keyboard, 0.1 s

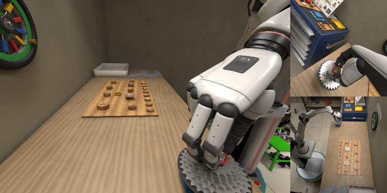R 148 193 193, -1 100 1, -90 0 -44, 35, tips 22 38 176, 34 94 178, 9 95 178, -15 61 80, -31 60 73. Base. Camera 319, 1 39 92, 100 -3 0

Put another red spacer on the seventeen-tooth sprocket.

> x14 thumb 0 -1 0
